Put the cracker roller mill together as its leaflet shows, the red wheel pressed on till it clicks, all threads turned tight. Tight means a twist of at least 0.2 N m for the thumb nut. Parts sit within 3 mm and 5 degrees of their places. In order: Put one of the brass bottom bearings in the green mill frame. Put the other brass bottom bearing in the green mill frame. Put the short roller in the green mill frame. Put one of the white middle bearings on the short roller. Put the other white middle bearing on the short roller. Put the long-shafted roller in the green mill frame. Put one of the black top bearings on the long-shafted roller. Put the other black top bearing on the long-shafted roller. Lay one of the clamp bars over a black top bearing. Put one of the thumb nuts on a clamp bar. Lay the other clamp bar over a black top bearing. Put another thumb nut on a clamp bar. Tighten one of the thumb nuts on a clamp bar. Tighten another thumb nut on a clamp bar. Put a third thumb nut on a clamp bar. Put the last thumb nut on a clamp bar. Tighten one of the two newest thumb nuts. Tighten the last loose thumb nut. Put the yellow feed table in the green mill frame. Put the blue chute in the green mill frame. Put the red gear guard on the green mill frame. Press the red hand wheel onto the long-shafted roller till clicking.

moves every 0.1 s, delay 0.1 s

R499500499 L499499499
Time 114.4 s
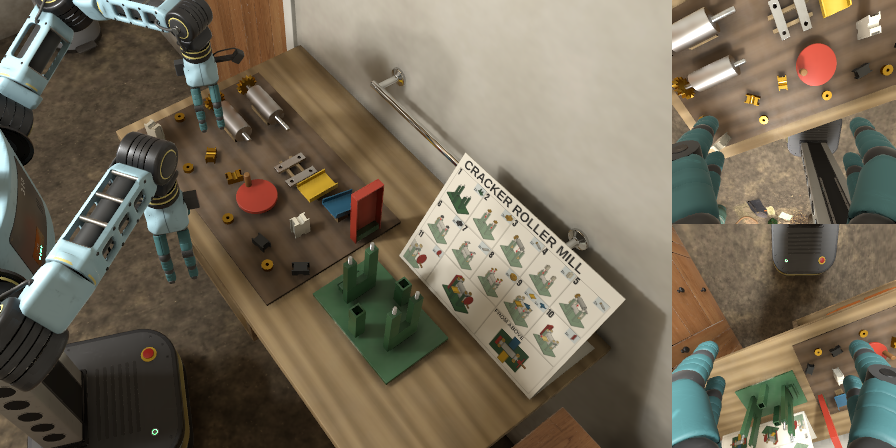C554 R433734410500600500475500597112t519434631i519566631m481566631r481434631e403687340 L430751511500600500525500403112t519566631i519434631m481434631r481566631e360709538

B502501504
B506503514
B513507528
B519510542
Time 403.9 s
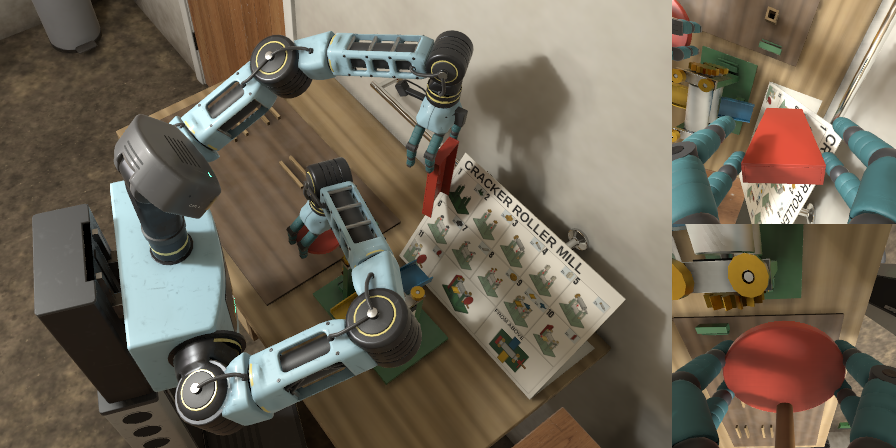C554 R492773441489598515419500441082t519451631i519550632m481551632r481449631e518711361 L547734466500600501555500583085t519551631i519449631m481457631r481543631e474701483

Ri502460495m502458495r502543495
Ri502460495m502458495r502543495
Ri502460495m502457495r502543494
Ri502460495m502457495r502543494 L500499497500500500500
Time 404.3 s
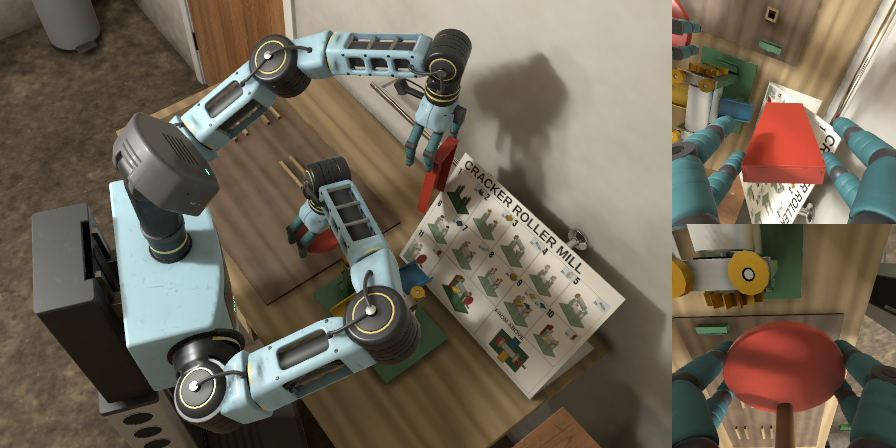C554 R492773442490598514419500441082t519451631i519550632m481552632r481449631e519711360 L546734467500600500555500583085t519551631i519449631m481457631r481543631e474701483

Ri502460495m502457495r502543494 L499499498
Ri502460495m502457495r502543494
R498499500i502460495m502457495r502543494
Ri502460495m502457495r502543494
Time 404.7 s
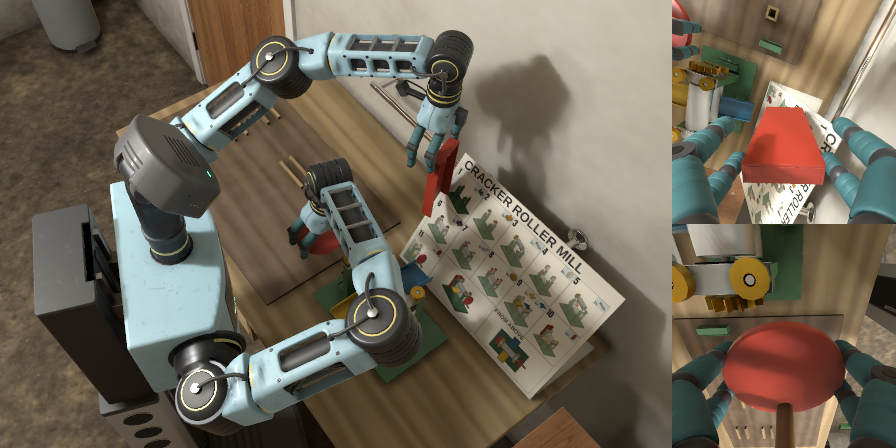C554 R492773441489598514419500441082t519451631i519550632m481551632r481449631e519711360 L546734466500600500555500583085t519551631i519449631m481457631r481543631e474701483

Ri502460495m502457495r502543494
Ri502460495m502457495r502543494
Ri502460495m502457495r502543494
R505494495500502500500i502460495m502458495r502543494
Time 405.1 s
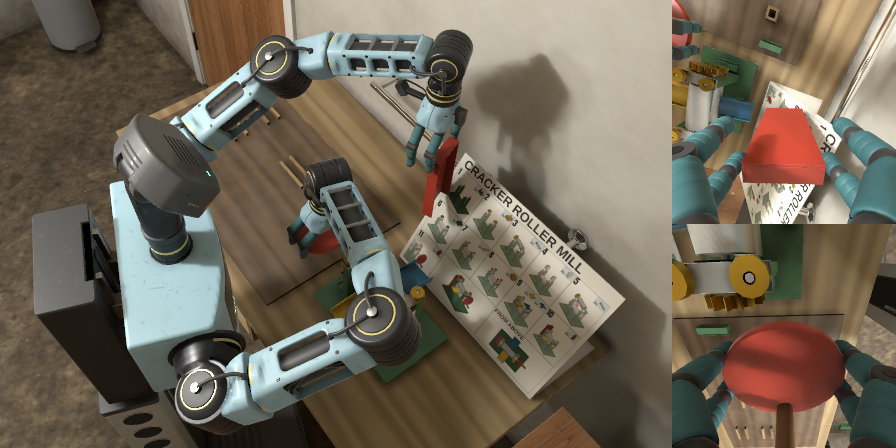C554 R492773441489598514419500441082t519451631i519550632m481551632r481449631e519711360 L546734466500600500555500583085t519551631i519449631m481457631r481543631e474701483

R514487490500505500500i502460495m502458495r502543494 L498498499
R529483481500509500500i502460495m502458495r502543494 L492492497500501500500
R542483473500513500500i502460495m502458495r502543495 L483483493500503500500
R550488468500516500500i502460495m502458495r502543495 L466479488500506500500
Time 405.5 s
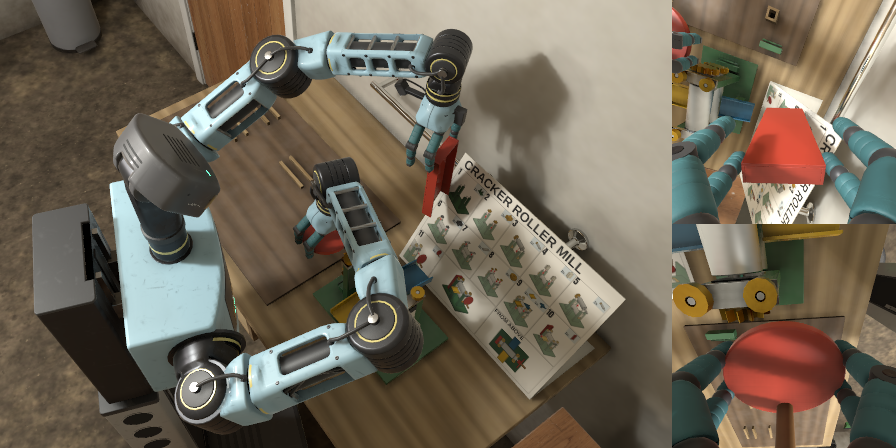C554 R497769438490598515416500445082t519451631i519550632m481552632r481449631e519710356 L546734466500600500556500583085t519551631i519449631m481457631r481543631e474701483

R552494467500517500500i502460495m502458495r502543494 L450479483500509500500
R544499471500515499500i502460495m502457495r502543494 L435484480500511500500
R534502478499512499500i502460495m502457495r502543494 L426489478500513501500
R520501487i503460495m503458495r502543494 L426499478500513502500
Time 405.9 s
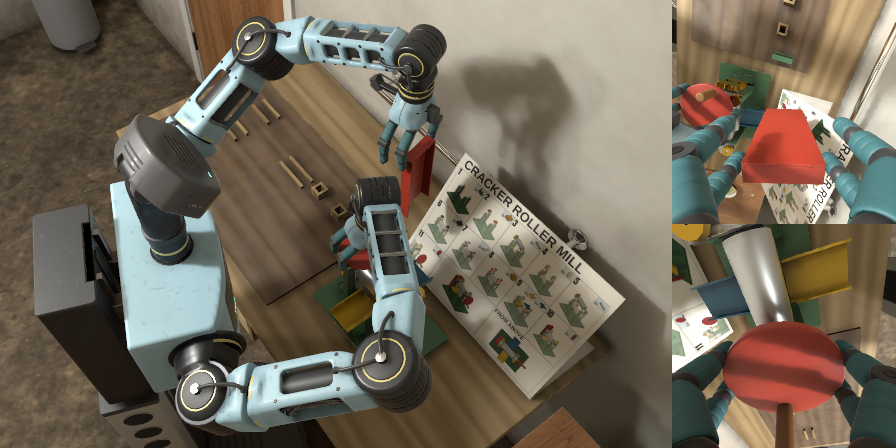C554 R516767428493598517407500463082t519451631i519550632m481551632r481449631e521711342 L531727461501600500563499577086t519551631i519449631m481457631r481543631e464696492

R509500494i503460495m503458495r502543494 L432510480500512502500e471500525
R502500498500501500500i503460495m503458495r503543494 L448525484499510502500e478506521
Ri503460495m503458495r503543494 L463538488499507502500
Ri503460495m503458495r503543494 L477553492499504502500
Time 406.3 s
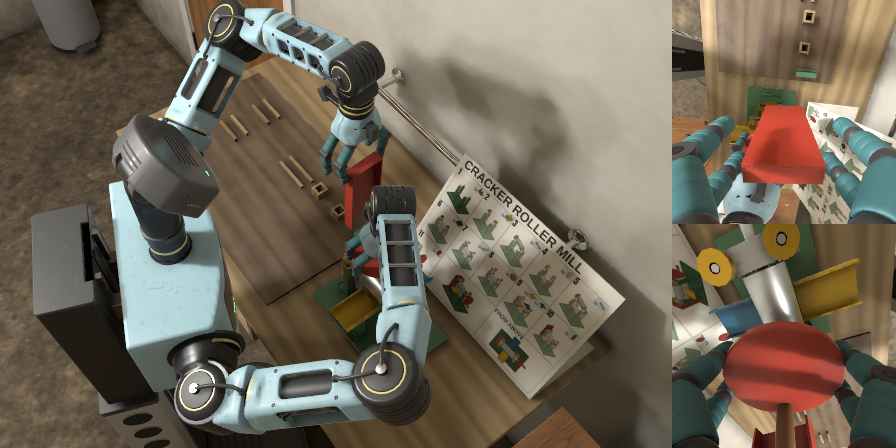C554 R521767425494598517405500468082t519451631i519550632m481552632r481449631e521712339 L507730453501600501574499567086t519551631i519449631m481457631r481543631e452695502

Ri503460495m503458495r503543495 L486566495
Ri503460495m503458495r503543495 L491573497499501501500
R499499499i503460495m503458495r503543494 L494571498
Ri503460495m503458495r503543494 L495558498e507518507
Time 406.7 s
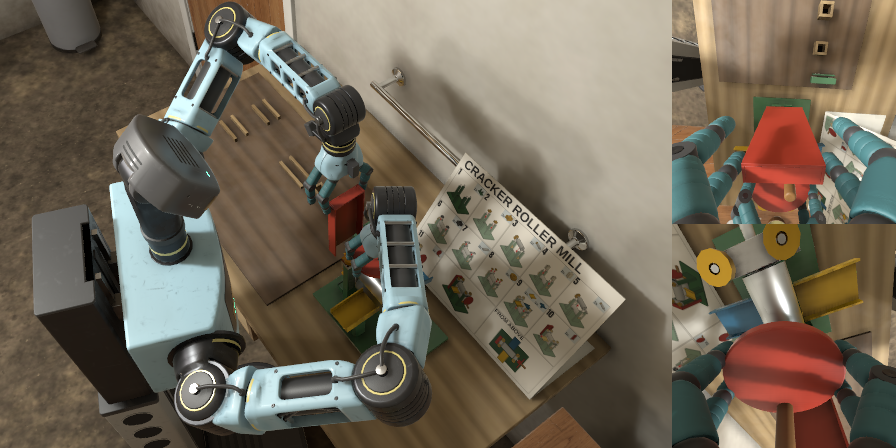C554 R521768425494598517405500469082t519451631i519550632m481552632r481449631e521712339 L501753451499600501576500564086t519551631i519449631m481457631r481543631e451703508

Rt499526499i503460495m503458495r503543494 L496544499500501500500e506512504
Ri503460495m503458495r503543494 L497526499
Ri503460495m503458495r503543494
Ri503460495m503458495r503543494
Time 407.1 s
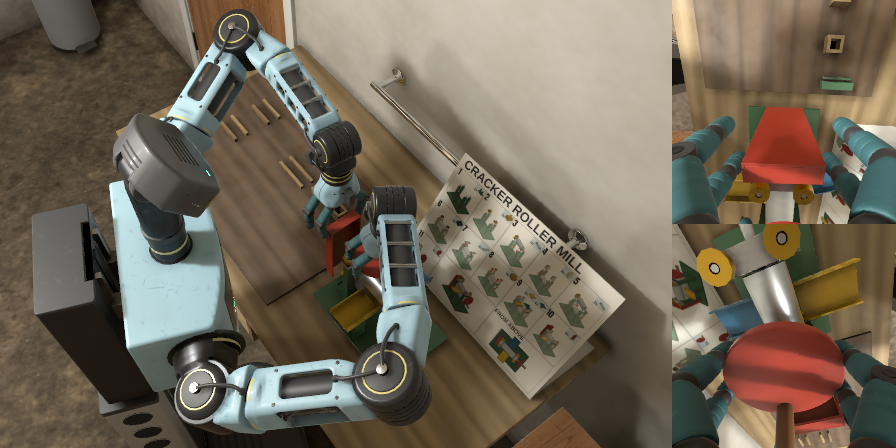C554 R521768425494598517405500469082t519451631i519550632m481552632r481449631e521712339 L500771450499600500577501564086t519551631i519449631m481457631r481543631e453708510

Ri503460495m503458495r503543494
Ri503460495m503458495r503543494
Ri503460495m503458495r503543495
Ri503460495m503458495r503543495
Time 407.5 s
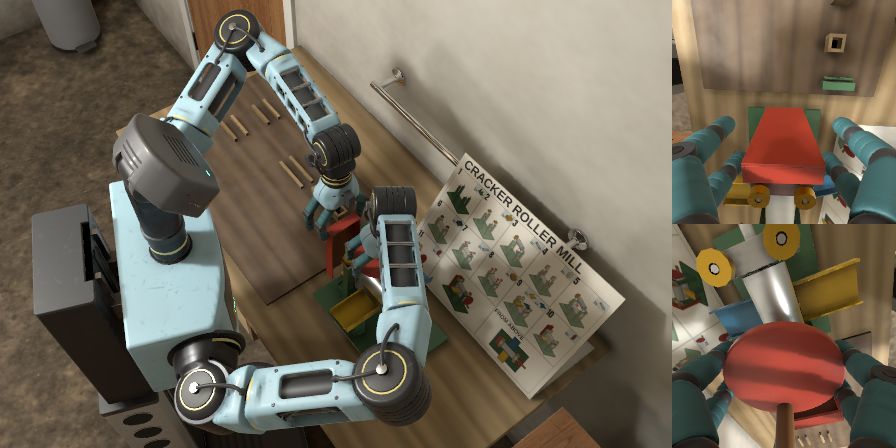C554 R521768425494598517405500469082t519451631i519550632m481552632r481449631e521712339 L500772450499600500577501564086t519551631i519449631m481457631r481543631e453708510

Ri503460495m503458495r503543494 L500499498
Ri503460495m503458495r503543494
Ri503460495m503458495r503543494 L500499498
Ri503460495m503458495r503543494
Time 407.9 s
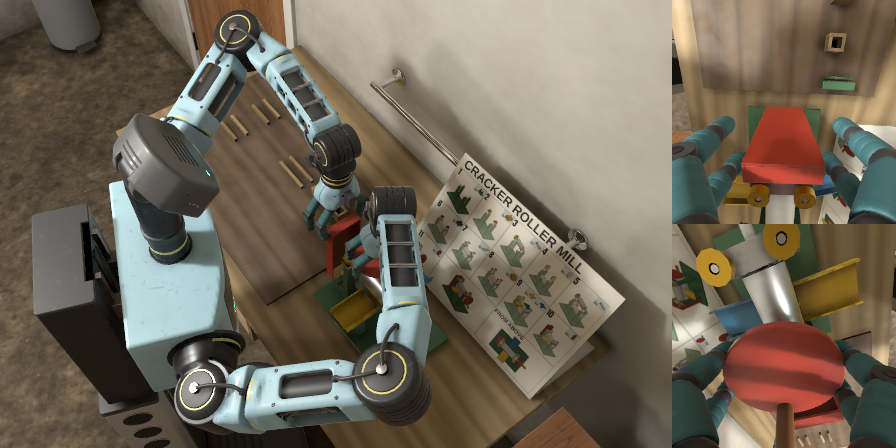C554 R521768425494598517405500469082t519451631i519550632m481552632r481449631e521712339 L500772450499600500577501563086t519551631i519449631m481457631r481543631e454708509

Ri503460495m503458495r503543494
Ri503460495m503458495r503543494
Ri503460495m503458495r503543494
Ri503460495m503458495r503543494 L501500496
Ri503460495m503458495r503543494 L507501489
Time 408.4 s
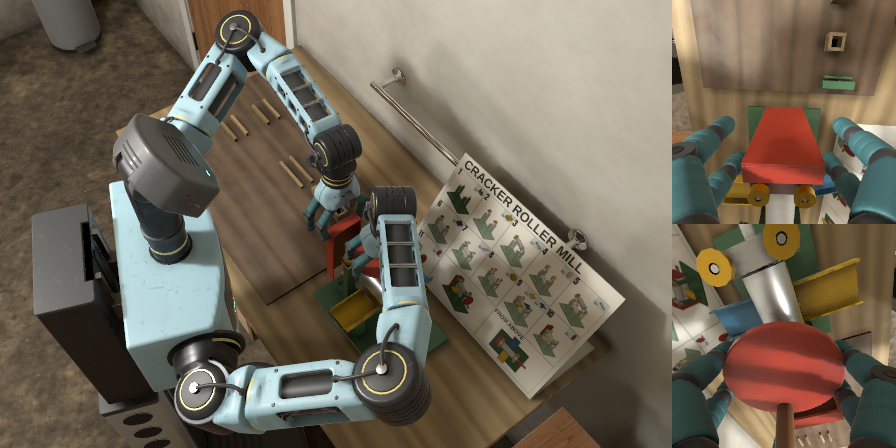C554 R521768425494598517405500469082t519451631i519550632m481552632r481449631e521712339 L500772450499600500577501563086t519551631i519449631m481457631r481543631e454708509

Ri503460495m503458495r503543494 L511504484500501500500
Ri503460495m503458495r503543494 L510508485
Ri503460495m503458495r503543494 L506509489
Ri503460495m503458495r503543494 L502506495
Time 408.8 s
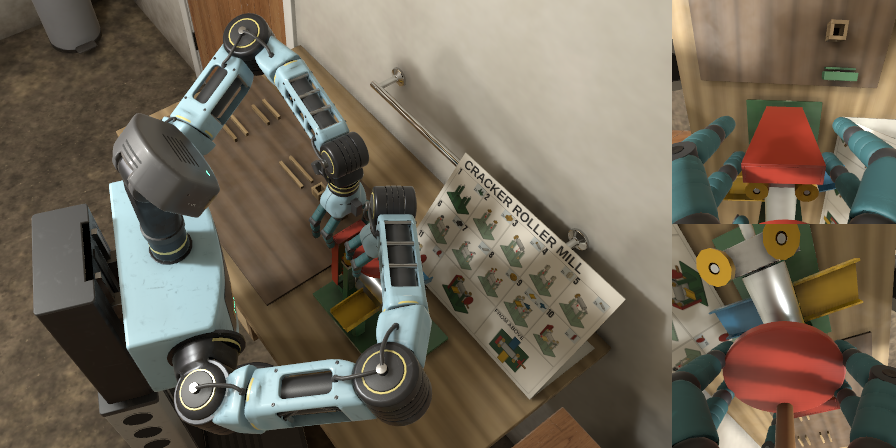C554 R521768425494598517405500469082t519451631i519550632m481552632r481449631e521712339 L504773446499600501578501563086t519551631i519449631m481457631r481543631e459708506

Ri503460495m503458495r503543494
Ri503460495m503458495r503543494
Ri503460495m503458495r503543494
Ri503460495m503458495r503543494 L499499499
